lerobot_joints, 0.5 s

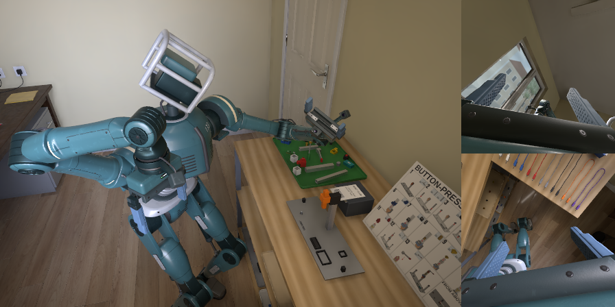R joints 2 132 25 98 -43 105 -156, 328 -351 436, 0 0 -100, 0 -100 0, 110. L joints 55 45 -40 102 27 33 -83, 502 141 501, 19 -65 73, -91 17 38, 110. Torso joints 346. Base. Camera 748 -670 916, -49 67 -56, 82 57 -4
{"right_j1.pos": 2.0, "right_j2.pos": 131.8, "right_j3.pos": 25.5, "right_j4.pos": 98.2, "right_j5.pos": -42.8, "right_j6.pos": 104.6, "right_j7.pos": -156.1, "right_grip.pos": 100, "left_j1.pos": 54.8, "left_j2.pos": 45.4, "left_j3.pos": -39.7, "left_j4.pos": 102.0, "left_j5.pos": 26.8, "left_j6.pos": 33.3, "left_j7.pos": -83.0, "left_grip.pos": 100, "t1.pos": 345.7, "forward.pos": 0.0, "left.pos": 0.0, "turn_left.pos": 0.0}

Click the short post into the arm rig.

{"right_j1.pos": 2.0, "right_j2.pos": 131.8, "right_j3.pos": 25.4, "right_j4.pos": 98.3, "right_j5.pos": -42.8, "right_j6.pos": 104.6, "right_j7.pos": -156.1, "right_grip.pos": 100, "left_j1.pos": 29.6, "left_j2.pos": 57.8, "left_j3.pos": -19.5, "left_j4.pos": 113.7, "left_j5.pos": 43.8, "left_j6.pos": 16.1, "left_j7.pos": -73.1, "left_grip.pos": 100, "t1.pos": 346.2, "forward.pos": 0.0, "left.pos": -0.1, "turn_left.pos": 0.0}
